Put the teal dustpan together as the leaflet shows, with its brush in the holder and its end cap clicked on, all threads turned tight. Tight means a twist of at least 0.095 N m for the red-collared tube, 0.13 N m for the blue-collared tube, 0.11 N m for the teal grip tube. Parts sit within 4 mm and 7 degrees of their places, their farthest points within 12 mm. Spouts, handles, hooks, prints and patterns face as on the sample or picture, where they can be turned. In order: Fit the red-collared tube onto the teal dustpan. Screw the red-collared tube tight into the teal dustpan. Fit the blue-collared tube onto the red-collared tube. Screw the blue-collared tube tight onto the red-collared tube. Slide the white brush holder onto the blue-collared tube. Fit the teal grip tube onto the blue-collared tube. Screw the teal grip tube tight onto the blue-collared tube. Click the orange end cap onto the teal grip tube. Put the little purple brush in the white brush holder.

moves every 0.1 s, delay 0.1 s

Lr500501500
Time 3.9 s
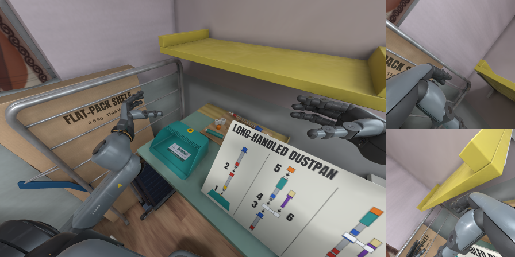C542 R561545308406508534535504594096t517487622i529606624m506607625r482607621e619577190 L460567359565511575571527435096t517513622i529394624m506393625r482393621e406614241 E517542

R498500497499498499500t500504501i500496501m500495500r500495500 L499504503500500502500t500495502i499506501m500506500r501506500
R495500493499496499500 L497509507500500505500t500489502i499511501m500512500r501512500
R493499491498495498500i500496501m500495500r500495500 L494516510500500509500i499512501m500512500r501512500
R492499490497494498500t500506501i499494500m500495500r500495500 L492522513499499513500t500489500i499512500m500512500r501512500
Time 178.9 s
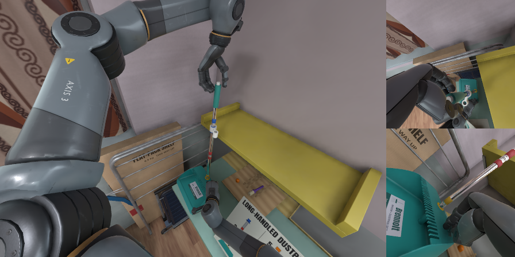C538 R527696353526586545500454589000t512544619i524548624m506554626r487551621e560615252 L524545375536591478578458454037t521481623i526426624m506427624r485431621e456509324 E529538

R499482500501499500500 L494483496496496494500t497501500
R497469494504496499500 L484489484492491488500
R498463484506492499500t502515494i499490496m500494497e543494491 L477496474489486484500e453505496
R498461476508489499500t500491502i500501501m500500499e548490488 L476507471488484483500e448511494
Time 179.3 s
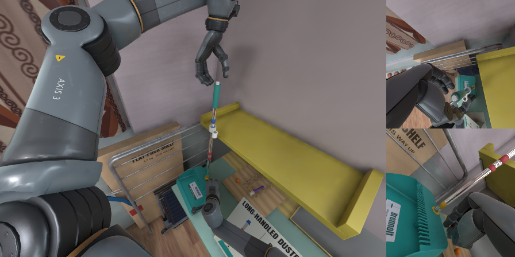C538 R526687350524584548496451587000t512541619i524552625m506552626r487551621e572614247 L519539370549583475576445465042t517483623i526423625m506424624r485424621e443510321 E529538

R499461472509487498500t500491502i500503501e547488486 L479517472486484483500e448517492
R501463471508487498500t500492502e544485485 L484528474485483484500
R502464471508487499500t501496501 L487535476484482485500
R501465469508486499500t502498502i500499500 L488540475484482486500
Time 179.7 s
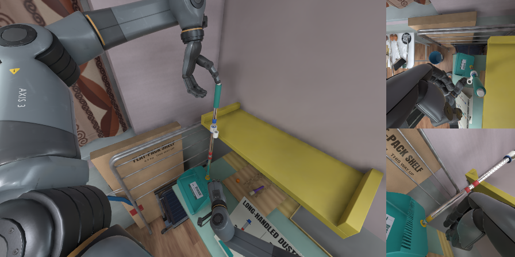C538 R526670339515577561479442579002t512535620i524553626m506552625r487551621e592608242 L513546358574563477564423496042t517483623i526424625m506424624r485424621e422518318 E529538

R500465467508486499500m500499501 L487542473484482487500
R499464467508487499500t502500501m500499500e532476486 L486542472484481487500
R499465466508487499500t502502501e530474487 L487541471484480488500
R500465467508487498500e527473486 L488539471485480489500
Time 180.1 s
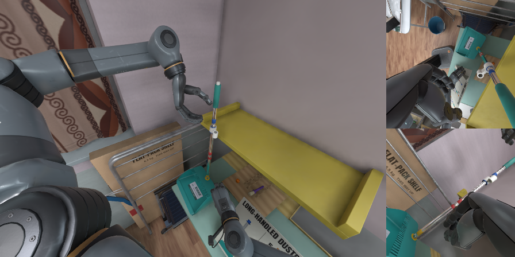C538 R525654325503569572464434565002t514533622i524552625m506552625r487551621e606598235 L508563347590542488544416531042t517483623i526424625m506424624r485424621e404528306 E529538

R500466467507487498500t501502501e525473485 L489537472485480489500
R500466467507488499500t501503501e523472484 L490533473485480490500
R500466467507488498500t501504500e521471484 L492527474486482492500
R499466467506488498500t501505500i500499499e519469484 L494519479489486494500
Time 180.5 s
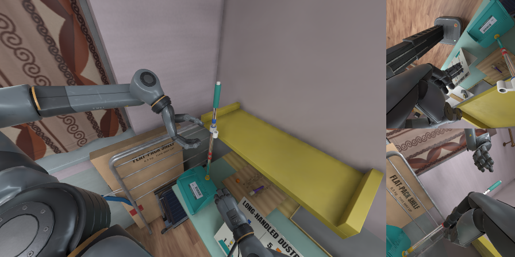C538 R525641313492562578453429552000t516535623i524552625m506551625r487551621e614589229 L504576337596528507520420556042t517483623i526424625m506424624r485424621e395533294 E529538

R499467467506488498500t501505500e517468483 L496513486493490496500
R499469470506489498500t501504500e514469484 L498507494
R499474474505491498500t501504499i500500499m500499499e510474486 L499503499499499500500
R499481481504494499500t501503499e508480489 L500501501
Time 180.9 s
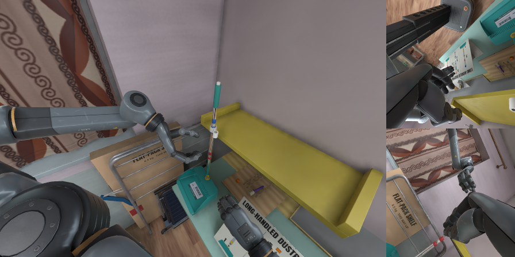C538 R525624298480555581442427535000t516539624i524550625m506551625r487551621e622573221 L502582332595523519505426567042t517483623i526424625m506424624r485424621e391535286 E529538

R499486487502496499500
R499493493501497500500t501504499
R499498498
hold
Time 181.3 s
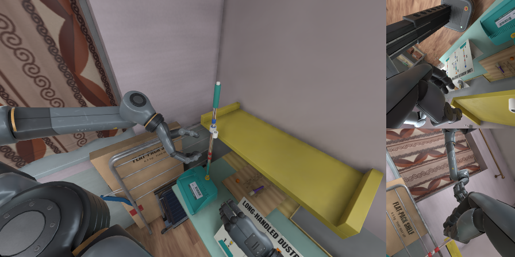C538 R524619293476552582440426530000t516538624i524549624m506551624r487551621e624569219 L502582331595523519505426567042t517483623i526424625m506424624r485424621e390535286 E529538

hold
Rt500503499i500501500
hold
L500500499
L499499497
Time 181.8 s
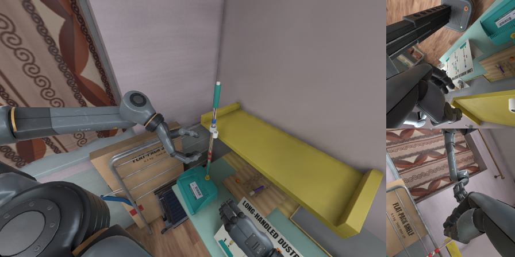C538 R524619293476552582440426530000t516538624i524549624m506551624r487551621e623569219 L502582331595524519505426567042t517483623i526424625m506424624r485424621e390535286 E529538

L499499495
L499499496
Rt501504498 L500499498
hold
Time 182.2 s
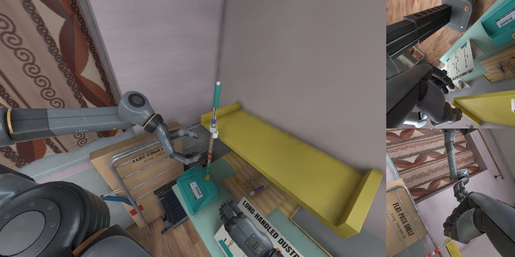C538 R524619293476552582440426530000t516538624i524549624m506551624r487551621e624569219 L502581330595524519505426567042t517483623i526424625m506424624r485424621e390535284 E529538

hold
hold
Ri500501500 B500500498
B500500491
B500500479
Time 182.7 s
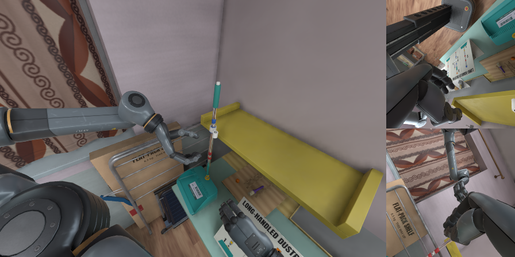C538 R524619293476552582440426530000t516538623i524549624m506550624r487551621e624569219 L502581330595524519505426567042t517483623i526424625m506424624r485424621e390535284 E529538

R501500499 B500500465
L502500499 B500500454
L503500499 B500500445
Ri500502500 B500500438
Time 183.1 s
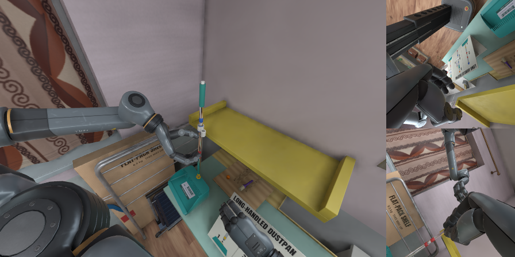C538 R524619293476552582440426530000t516538623i524549624m506550624r487551621e624569219 L502581330595523519505426567042t517483623i526424625m506424624r485424621e390535284 E529538

Ri500502500 B500500432
Ri500502500 B500500427
Rt500503499i500502500 L500500500 B500500423
R501500500i500502500 B500500422
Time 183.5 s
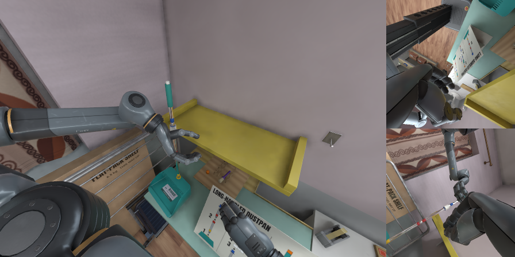C538 R524619293476552582440426530000t516538623i524549624m506550624r487551621e624569219 L502581330595523519505426567042t517483623i526424625m506424624r485424621e390535285 E529538

R501500500500501500500i500502500 B500500423
Ri500502500 B500500427
Ri500502500 B500500432
Ri500502500 B500500439
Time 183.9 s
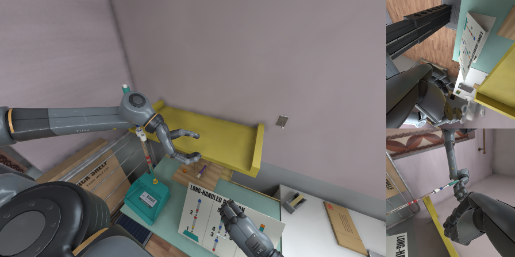C538 R524619293476553582440426530000t515538623i524549624m506550624r487551621e623569222 L502581330595524519505426567042t517483623i526424625m506424624r485424621e388535282 E529538

Ri500502500 B500500447
Ri500502500 B500500457
Ri500502500 B500500468
Ri500502500 L499500500 B500500480
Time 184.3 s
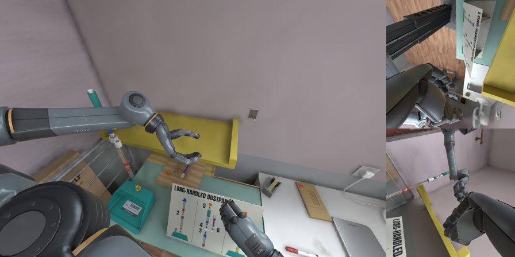C538 R524619293476552582440426530000t515538623i524549624m506550624r487551621e623569219 L502581330595524519505426567042t517483623i526424625m506424624r485424621e390535285 E529538

Ri500502500 L498500500 B500500491
R498500500500499499500i500502500
Ri500502500
R499500500500500500500i500502500
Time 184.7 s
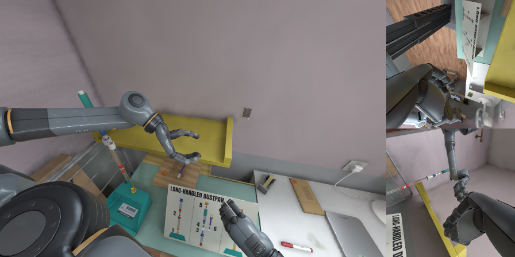C538 R524619293476553582439426530000t515538623i524549624m506550624r487551621e624569219 L502581330595524519505426567042t517483623i526424625m506424624r485424621e390535285 E529538

Ri500502500
Ri500502500
Ri500502500
Ri500502500
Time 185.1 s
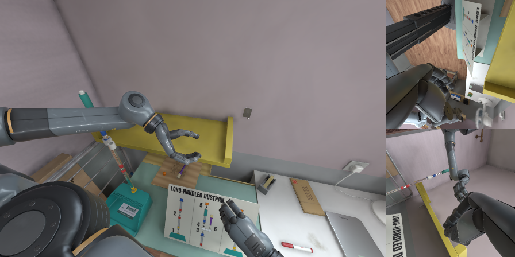C538 R524619293476552582439426530000t515538623i524549624m506550624r487551621e623569219 L502581330595524519505426567042t517483623i526424625m506424624r485424621e390535284 E529538

Ri500502500
Ri500502500
Rt501504499i500502500
R500503500i500502500 L500503500
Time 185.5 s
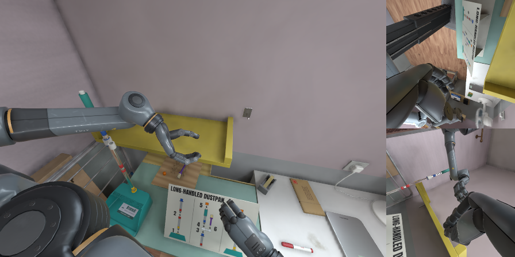C538 R524619293476553582439426530000t515538623i524549624m506550624r487551621e624569219 L502581330595523519505426567042t517483623i526424625m506424624r485424621e390535284 E529538

R500508500i500502500e500509500 L500508500e500509500
R500515500i500502500e500516499 L500515500e500517500
R500520500i500502500e500520500 L500520500e500519500
R500524500i500502500e499522501 L500525500e501519501
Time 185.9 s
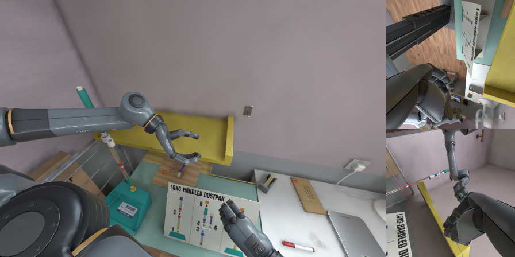C538 R524620293476553582439426530000t515538623i524549624m506550624r487551621e623570219 L502582330595523519505426567042t517483623i526424625m506424624r485424621e390535285 E529538

R500523500i500502500e500522501 L500523500e500520501
R500522500i500502500e500521501 L500521500e500520500
R500520500i500502500e500520500 L500520500e500520500
R500519500i500502500e500519500 L500519499e500520500
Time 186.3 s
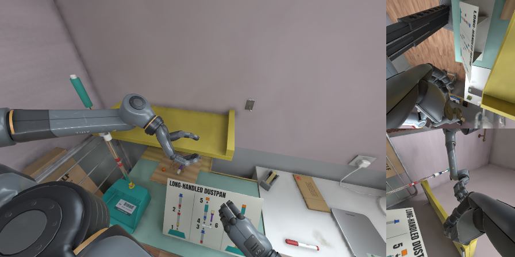C538 R524621293476553582439426530000t515538623i524549624m506550624r487551621e623571219 L502583330595523519505426567042t517483623i526424625m506424624r485424621e390535285 E529538

R500517500i500502500e500517500 L500517500e500518500
R500517500t501503499i500502500e500517500 L500517500e500518500
R500518500i500502500e500518500 L500518500e500518500
R500518500i500502500e500518499 L500518500e500518500
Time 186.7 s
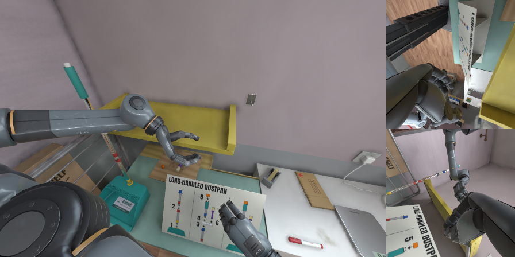C538 R524622293476552582439426530000t515538623i524549624m506550624r487551621e623571219 L502583330595523519505426567042t517483623i526424625m506424624r485424621e390535285 E529538

R500516499i500502500e500517499 L500516500e500517500
R500516499i500502500e501516500 L500516500e500517500
R500518500i500502500e500518500 L500518500e500518500
R500518500i500502500e500518500 L500518500e500518500
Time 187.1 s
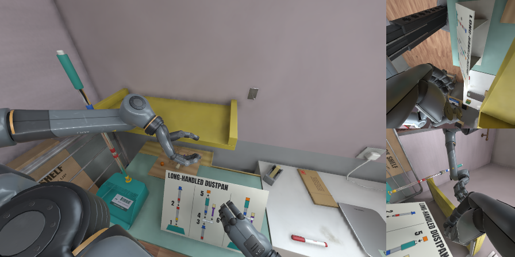C538 R524621293476552582439426530000t515538623i524549624m506550624r487551621e623571219 L502583330595524519505426567042t517483623i526424625m506424624r485424621e390535285 E529538

R500517500i500502500e500517500 L500517500e500518500
R500515500i500502500e501516500 L500516499e500517499
R500511500i500502500e501514499 L500511500e500518498
R500505500i500502500 L500505500
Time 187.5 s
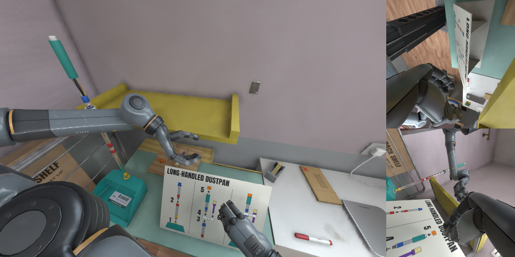C538 R524620293476553582439426530000t515538623i524549624m506550624r487551621e623569219 L502582330595524519505426567042t517483623i526424625m506424624r485424621e390535284 E529538

Ri500502500
Ri500502500
Ri500502500
Ri500502500
Ri500502500 E502499
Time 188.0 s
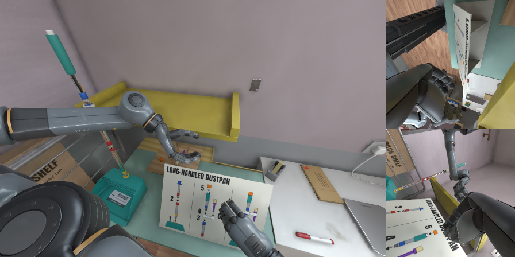C538 R524619293476552582439426530000t515538623i524549624m506550624r487551621e624569219 L502581330595524519505426567042t517483623i526424625m506424624r485424621e390535284 E529538

Ri500502500 E517494
Ri500502500 E543486
Ri500502500 E569477
Ri500502500 E578474
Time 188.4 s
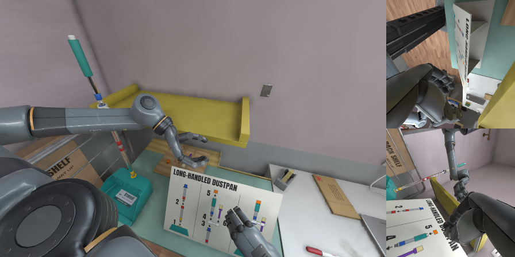C535 R533620289488553584444426538000t515538623i524549624m506550624r487551621e621570201 L516582328597524505515426566042t517483623i526424625m506424624r485424621e399536299 E537535

Ri500502500 E564479
Ri500502500
Ri500502500
Rt500503499i500502500
